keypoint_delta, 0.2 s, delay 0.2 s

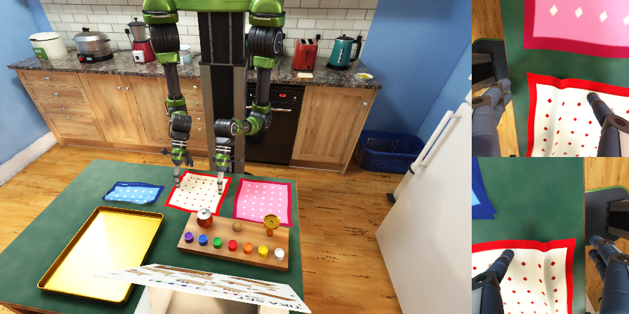R -237 715 759, 1 100 3, 21 -3 98, 118, tips 0 -67 146, 12 68 147, -12 68 147. L -54 715 720, 0 100 3, -20 3 -98, 118, tips 0 67 146, 12 -68 147, -12 -68 147. Base. Camera 1534, 0 63 78, 100 0 0

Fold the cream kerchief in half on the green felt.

R498495488499498506502503489t500502499i500498499m500497499 L497495486502499516497503478t500485502i500511502m500511502 B500500500
